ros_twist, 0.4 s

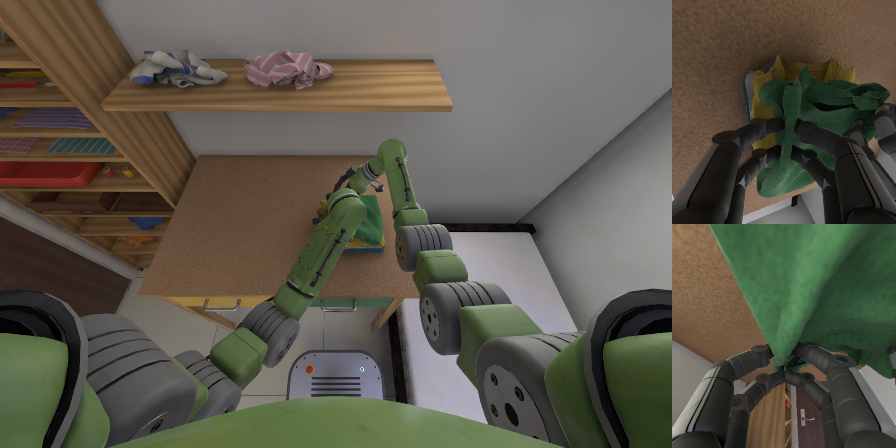R 663 -13 938, 8 59 -80, -100 9 -3, 2, tips 19 -10 145, 18 8 144, -18 6 143, -18 -4 143. L 525 -25 928, 36 0 -93, 93 0 36, 1, tips 18 11 145, 18 -6 142, -18 -7 143, -18 10 144. Base. Head 0 57. Camera 104 0 1617, 54 0 -84, 0 -100 0

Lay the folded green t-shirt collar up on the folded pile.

right_twist: {linear: {x: -0.002, y: 0.010, z: -0.015}, angular: {x: -0.03, y: 0.03, z: 0.00}}
right_gripper: {position: 0.000}
right_thumb: {thumb_x: 0.000, thumb_y: 0.000, thumb_z: 0.000}
right_index: {index_x: 0.000, index_y: 0.000, index_z: 0.000}
right_middle: {middle_x: 0.000, middle_y: 0.000, middle_z: 0.000}
right_ring: {ring_x: 0.000, ring_y: 0.000, ring_z: 0.000}
left_twist: {linear: {x: -0.002, y: 0.009, z: -0.016}, angular: {x: 0.00, y: 0.04, z: 0.00}}
left_gripper: {position: 0.000}
left_thumb: {thumb_x: 0.000, thumb_y: 0.000, thumb_z: 0.000}
left_index: {index_x: 0.000, index_y: 0.000, index_z: 0.000}
left_middle: {middle_x: 0.000, middle_y: 0.000, middle_z: 0.000}
left_ring: {ring_x: 0.000, ring_y: 0.000, ring_z: 0.000}
cmd_vel: {linear: {x: 0.000, y: 0.000}, angular: {z: 0.000}}
head: {pan: 0.00, tilt: 0.00}
